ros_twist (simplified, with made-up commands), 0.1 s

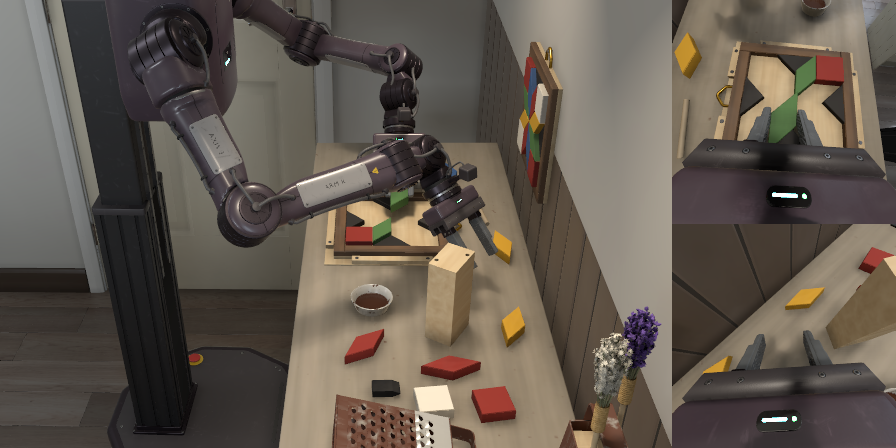R 617 -266 80, 51 -45 -73, -66 -75 0, 55. L 474 -7 62, 2 -66 -75, -100 -2 -1, 37. Base. Camera 433 -1502 939, -5 84 -54, 100 5 -2

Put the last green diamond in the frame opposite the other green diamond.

right_twist: {linear: {x: 0.049, y: -0.098, z: -0.001}, angular: {x: -0.02, y: -0.05, z: -0.67}}
right_gripper: {position: 0.055}
left_twist: {linear: {x: 0.000, y: 0.000, z: 0.000}, angular: {x: 0.00, y: 0.00, z: 0.00}}
left_gripper: {position: 0.001}
cmd_vel: {linear: {x: 0.000, y: 0.000}, angular: {z: 0.00}}
